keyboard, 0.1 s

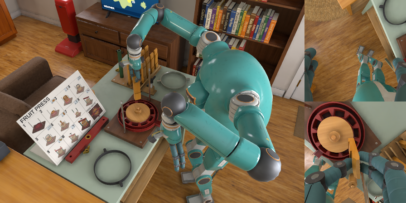R -87 884 1040, -1 100 4, -39 -4 92, 6, tips 0 -11 144, 12 11 146, -12 11 146. L 60 761 506, -1 100 0, -47 -1 88, 126, tips 0 75 145, 12 -74 147, -12 -74 147. Base. Camera 1129, 0 71 70, 100 0 0

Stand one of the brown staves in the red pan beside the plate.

R> a1 r7 s25 e5 x6
